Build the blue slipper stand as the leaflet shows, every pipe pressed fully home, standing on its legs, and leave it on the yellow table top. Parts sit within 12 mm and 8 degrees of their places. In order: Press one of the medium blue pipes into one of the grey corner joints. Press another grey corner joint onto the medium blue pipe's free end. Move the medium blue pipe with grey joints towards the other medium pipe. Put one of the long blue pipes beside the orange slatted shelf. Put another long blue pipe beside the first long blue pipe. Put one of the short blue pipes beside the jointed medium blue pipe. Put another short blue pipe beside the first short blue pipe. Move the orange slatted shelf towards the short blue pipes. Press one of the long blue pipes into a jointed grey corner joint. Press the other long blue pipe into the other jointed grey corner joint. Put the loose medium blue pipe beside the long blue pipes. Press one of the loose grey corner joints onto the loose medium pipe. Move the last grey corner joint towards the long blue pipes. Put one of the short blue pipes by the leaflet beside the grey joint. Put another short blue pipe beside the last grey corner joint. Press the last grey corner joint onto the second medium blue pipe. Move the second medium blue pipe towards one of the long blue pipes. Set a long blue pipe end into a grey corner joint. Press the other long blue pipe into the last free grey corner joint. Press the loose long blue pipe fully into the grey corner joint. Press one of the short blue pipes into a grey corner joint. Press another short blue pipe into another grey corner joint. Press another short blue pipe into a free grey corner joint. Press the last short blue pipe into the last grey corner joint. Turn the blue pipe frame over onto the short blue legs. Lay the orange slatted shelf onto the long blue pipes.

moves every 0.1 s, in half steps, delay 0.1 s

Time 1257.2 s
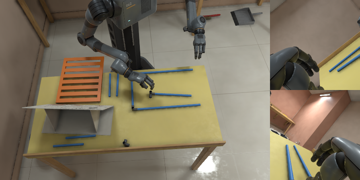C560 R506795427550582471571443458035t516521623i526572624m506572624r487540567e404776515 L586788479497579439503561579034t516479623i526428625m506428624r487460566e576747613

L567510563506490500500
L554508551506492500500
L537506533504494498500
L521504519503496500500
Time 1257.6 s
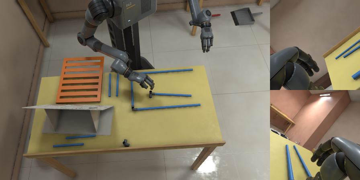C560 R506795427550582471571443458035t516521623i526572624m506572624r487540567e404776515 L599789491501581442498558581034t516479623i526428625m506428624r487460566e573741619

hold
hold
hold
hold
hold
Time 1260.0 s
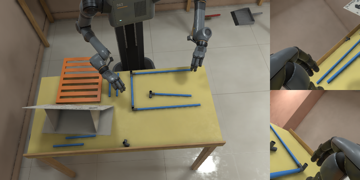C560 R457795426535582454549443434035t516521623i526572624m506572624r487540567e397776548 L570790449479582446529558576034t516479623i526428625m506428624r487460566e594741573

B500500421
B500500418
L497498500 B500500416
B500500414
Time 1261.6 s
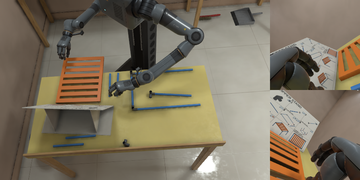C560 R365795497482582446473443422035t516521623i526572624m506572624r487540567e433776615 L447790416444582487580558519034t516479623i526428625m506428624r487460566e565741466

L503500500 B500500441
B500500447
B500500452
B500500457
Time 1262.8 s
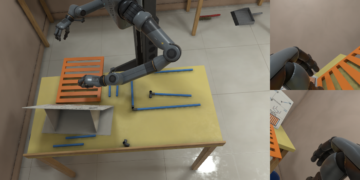C560 R355795533466582454451443434035t516521623i526572624m506572624r487540567e454776624 L409790432443582505582558494034t516479623i526428625m506428624r487460566e538741445

L510496501 B500500500
L523490502
L546480503500500503500
L567472503500500506500
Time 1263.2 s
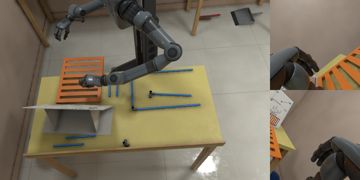C560 R355795533466582454451443434035t516521623i526572624m506572624r487540567e454776624 L412788432442582505581558494034t516479623i526428625m506428624r487460566e542738448

L582464504500500508500
L594460503500500508500
L598458504502500507500
L596458503502500507500e546472592
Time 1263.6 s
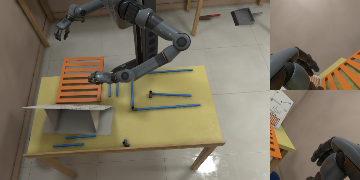C560 R355795533466582454451443434035t516521623i526572624m506572624r487540567e454776624 L431780433438578505578562494034t516479623i526428625m506428624r487460566e555728463

L592458499502500507500e533516613
L586464491e518540609
L568474472501500496500e505528561
L548482449501498490500e497506503
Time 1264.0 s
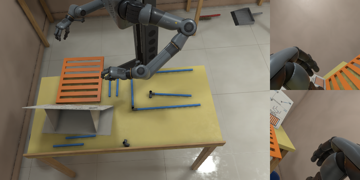C560 R355795533466582454451443434035t516521623i526572624m506572624r487540567e454776624 L450771431435576504576565495034t516479623i526428625m506428624r487460566e560732483

L524490422501498484500e491506459
L507494405500498479500e481516432
L498496397500496476500e471520418
L497496395500496473500e467512414
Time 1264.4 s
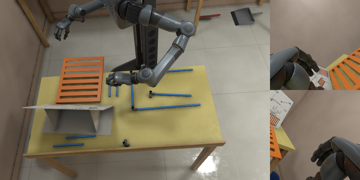C560 R355795533466582454451443434035t516521623i526572624m506572624r487540567e454776624 L455770414446584504584554496034t516479623i526428625m506428624r487460566e556735471

L497496395500496473500e464490409
L495496394499496475500
L495498394499496475500
L497498395497496473500
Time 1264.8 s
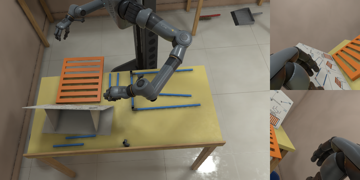C560 R355795533466582454451443434035t516521623i526572624m506572624r487540567e454776624 L454770391463593503593537498034t516479623i526428625m506428624r487460566e548730451

L497498395497496473500
L496500397499496475500
L494500396499496475500
L494500398497496476500
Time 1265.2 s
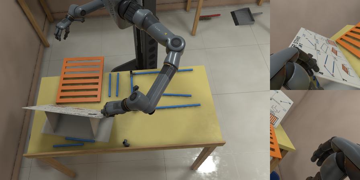C560 R355795533466582454451443434035t516521623i526572624m506572624r487540567e454776624 L454770369481598502598519500034t516479623i526428625m506428624r487460566e533720434

L496500411496496478500
L500500425496496480500m500499501
L501502442498496485500m500499501
L498500458498498490500
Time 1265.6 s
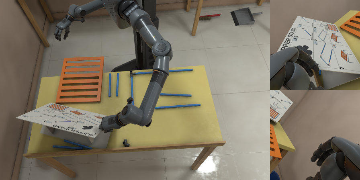C560 R355795533466582454451443434035t516521623i526572624m506572624r487540567e454776624 L455769351496600501600504502034t516479623i526428625m506429624r487460566e517716424

L497502476498498493500
Lm500498500
hold
hold
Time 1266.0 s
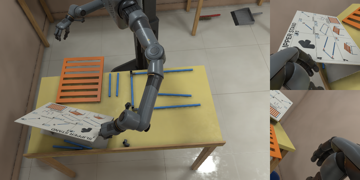C560 R355795533466582454451443434035t516521623i526572624m506572624r487540567e454776624 L455769346500600500600500503034t516479623i526428625m506428625r487460566e514717422

hold
R499504499 L497504500
R500516500e500516500 L497516500e499518499
R500532500e500534500 L499534501e499536499
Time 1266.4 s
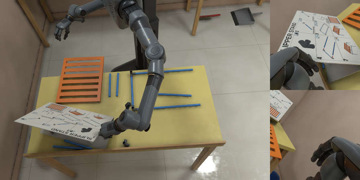C560 R355796533466582454451443434035t516521623i526572624m506572624r487540567e454777624 L455769346500600500600500504035t516479623i526428625m506427625r487460566e514718422

R499546499e500544500 L500552500e499548499
R499554499e499542501 L499558499e496548499
R500552500e499542501 L499552499m500501500e497546500
R501544501e500542500 L499542501e499542499
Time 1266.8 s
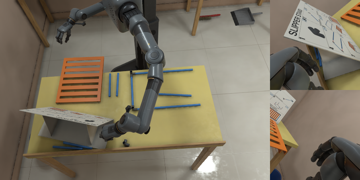C560 R355806533466582454451443434035t516521623i526572624m506572624r487540567e454787625 L454781346500600500600500503035t516479623i526428625m506427625r487460566e513728422

R500538500e500542500 L500538503e500540500
R500538500e500542500 L500538500e500540500
R500534500e500542500 L500534500e500538500
R500522500e501536499 L500522500e500528500
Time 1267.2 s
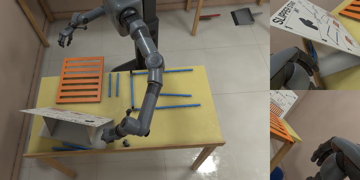C560 R355815533466582454451443434035t516521623i526572624m506572624r487540567e454796625 L454789346500600500600500503034t516479623i526428625m506428625r487460566e514737422

hold
hold
hold
hold
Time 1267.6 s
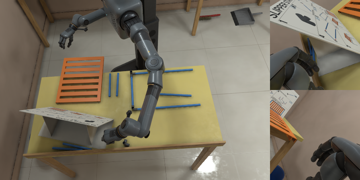C560 R355817533466582454451443434035t516521623i526572624m506572624r487540567e454798624 L454791346500600500600500503034t516479623i526428625m506428625r487460566e514738422

hold
L507504498t500498500i500502500m500501500
L515508498t501494499i500504499m500503499r500500499
L528514498500498500500t500499500i500502500m500501500r500500501
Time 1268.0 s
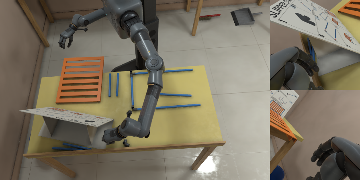C560 R355817533466582454451443434035t516521623i526572624m506572624r487540567e454798624 L455791346500600500600500503033t516478623i526429625m506428625r487460566e514739422

L538518496501496501500i500499500
L544522493501494501500r500500501
L544522493500496500500t500501500
L531516495
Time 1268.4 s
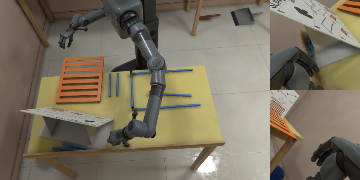C560 R355817533466582454451443434035t516521623i526572624m506572624r487540567e454798624 L464796345500600501600500507032t517477623i526429625m506429625r487460567e517740424

L518510498500498500500
L508506500
hold
hold
